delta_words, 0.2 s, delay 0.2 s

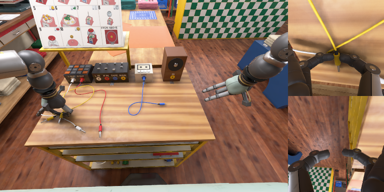R 406 443 381, 11 94 31, -99 12 -1, 25, tips 0 -22 128, 23 102 129, 0 20 131, -23 102 129. L -430 537 320, -13 99 -10, 99 12 -9, 9, tips 0 16 129, 23 -100 131, 0 -11 130, -23 -101 130. Base. Camera 543, 0 77 64, 100 0 0

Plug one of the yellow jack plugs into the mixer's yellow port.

R right 0t500500500i500500500m500500500r500500500 L up 7 close 9t500493496i500510508m500512493r500511508 B500500500
